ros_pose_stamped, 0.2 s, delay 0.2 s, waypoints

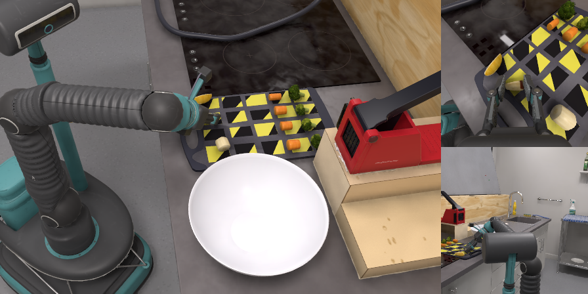R 401 263 930, -5 73 -68, 100 6 0, 35. Camera 803 -348 1708, -32 55 -78, 83 56 6
pose: {position: {x: 0.4013, y: 0.2629, z: 0.9302}, orientation: {x: -0.628, y: -0.668, z: -0.273, w: 0.292}}
gripper: {position: 0.0353}

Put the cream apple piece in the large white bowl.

pose: {position: {x: 0.4103, y: 0.2570, z: 0.9562}, orientation: {x: -0.631, y: -0.666, z: -0.272, w: 0.290}}
gripper: {position: 0.0320}
